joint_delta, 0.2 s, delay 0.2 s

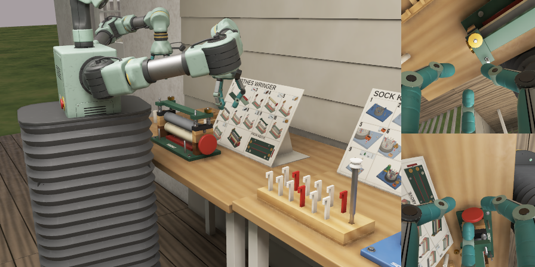R joints 105 44 -88 111 -117 120 57, 450 -203 239, 0 0 -100, -87 50 0, 40, tips 0 -28 146, 24 14 146, -24 14 146. L joints 124 60 -102 120 -107 119 -64, 385 294 279, -1 0 -100, 11 -99 0, 41, tips 0 28 146, 25 -15 146, -25 -14 146. Torso joints 318. Base. Camera -183 -1522 566, 36 89 -28, 92 -38 -3

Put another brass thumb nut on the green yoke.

R500500500500500500500501t500500500i500500500m500500500 L500500500500500500500501t500500500i500500500m501500500 B483514372
